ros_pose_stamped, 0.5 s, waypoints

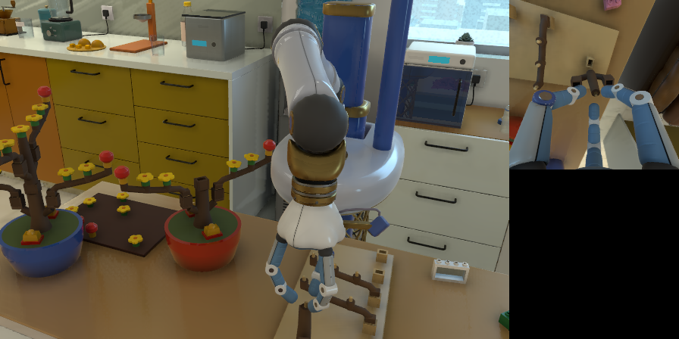R 680 157 141, 12 4 -99, 97 -23 11, 26, tips 0 -22 145, 18 10 145, -18 10 145. Base. Camera 1198 289 585, -84 -35 -42, -39 92 1
pose: {position: {x: 0.6805, y: 0.1572, z: 0.1409}, orientation: {x: 0.782, y: 0.620, z: 0.059, w: 0.022}}
gripper: {position: 0.0259}
thumb: {thumb_x: 0.0000, thumb_y: -0.0220, thumb_z: 0.1452}
index: {index_x: 0.0177, index_y: 0.0104, index_z: 0.1449}
middle: {middle_x: -0.0176, middle_y: 0.0101, middle_z: 0.1448}
base: {forward: 0.0000, left: 0.0000, turn_left: 0.000}

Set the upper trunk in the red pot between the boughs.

pose: {position: {x: 0.6845, y: 0.1587, z: 0.1019}, orientation: {x: 0.782, y: 0.621, z: 0.059, w: 0.022}}
gripper: {position: 0.0213}
thumb: {thumb_x: 0.0000, thumb_y: -0.0222, thumb_z: 0.1468}
index: {index_x: 0.0207, index_y: 0.0117, index_z: 0.1478}
middle: {middle_x: -0.0203, middle_y: 0.0115, middle_z: 0.1475}
base: {forward: 0.0001, left: 0.0000, turn_left: 0.000}
